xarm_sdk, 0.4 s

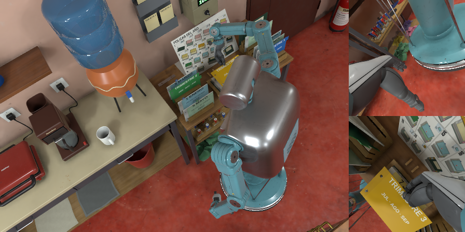R 404 -397 850, -79 40 -47, 49 -6 -87, 0, tips 18 53 117, 21 64 127, 4 61 126. L 104 322 407, -8 12 -99, -57 81 14, 96, tips 15 12 123, 21 -106 124, 4 -106 125. Base. Camera -131 630 2327, 37 -33 -87, -85 -51 -17
right.set_servo_cartesian([403.5, -397.3, 850.1, -118.4, -8.4, 67.9])
right.set_gripper_position(0)
right.move_thumb(18.4, 53.4, 117.4)
right.move_index(21.2, 63.9, 126.6)
right.move_middle(4.4, 61.1, 126.4)
left.set_servo_cartesian([104.1, 322.2, 406.5, 171.9, 0.2, -145.2])
left.set_gripper_position(850)
left.move_thumb(15.2, 12.0, 123.1)
left.move_index(21.2, -105.6, 124.2)
left.move_middle(4.1, -106.2, 125.3)
base.move(0.0, 0.0, 0.0)

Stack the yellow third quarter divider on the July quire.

right.set_servo_cartesian([403.4, -397.3, 836.3, -118.4, -8.4, 67.9])
right.move_thumb(19.4, 61.2, 112.6)
right.move_index(20.9, 57.8, 125.0)
right.move_middle(4.9, 57.4, 125.2)
left.set_servo_cartesian([104.4, 322.4, 406.5, 171.9, 0.2, -145.2])
left.move_thumb(15.1, 11.9, 123.1)
base.move(0.1, -0.1, 0.0)
